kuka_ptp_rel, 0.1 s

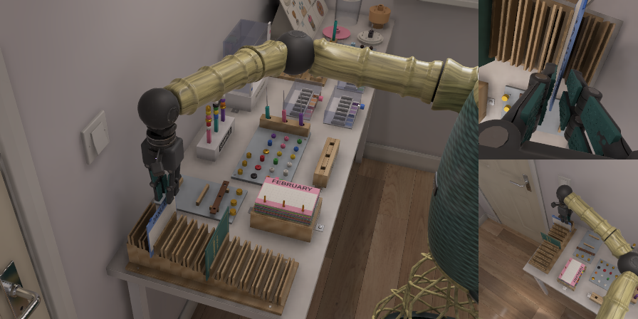R joints 92 10 97 77 -89 -97 -18, 810 146 188, -1 1 -100, 99 -10 -1, 16. Torso joints 565. Base. Camera 425 1061 1091, 17 -75 -64, -97 -23 1

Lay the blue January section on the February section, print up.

PTP_REL {A1 0.08, A2 0.02, A3 -0.36, A4 -0.06, A5 0.18, A6 0.31, A7 -0.07}
SET_torso({t1 -1.8})
